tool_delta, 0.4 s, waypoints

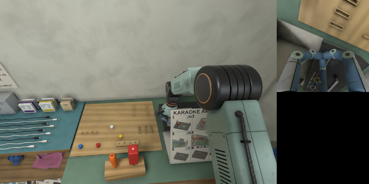R 176 666 491, 0 100 -5, 5 5 100, 3, tips 0 -9 133, 8 4 133, -8 5 133. Base. Camera 762, 0 66 75, 100 0 0

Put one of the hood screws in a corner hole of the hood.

R501500505500500500497t500506496i492495494m508495494 B500500500
